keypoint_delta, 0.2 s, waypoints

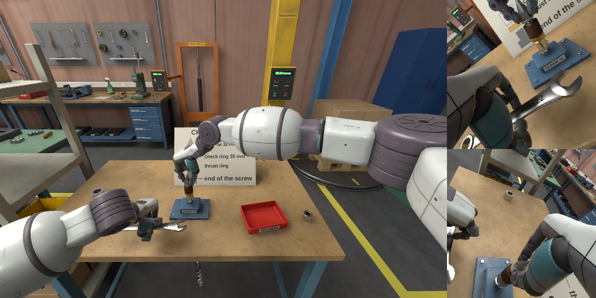R -140 430 559, 0 100 0, -89 0 46, 7, tips 24 40 153, 24 77 154, 9 56 78. L -256 544 420, -5 100 2, 6 2 -100, 6, tips 25 -39 133, 26 -77 135, 9 -55 79. Base. Camera 595, 0 47 88, 100 0 0

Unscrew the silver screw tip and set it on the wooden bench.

R500499500494500508502500491t504522492i503480493m500501500 L500499499499500507500500494t501490496i502510496m500500500 B500500500
